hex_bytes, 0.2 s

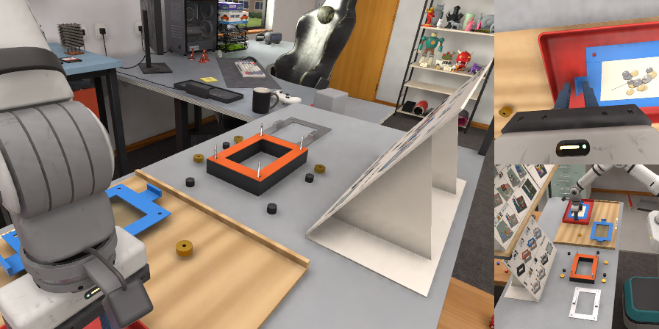R -133 339 210, 0 100 0, -60 0 -80, 24. Base. Camera 369, 3 47 88, 100 -6 0

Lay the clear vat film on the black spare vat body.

7F47F86DE800800800C8C800800800
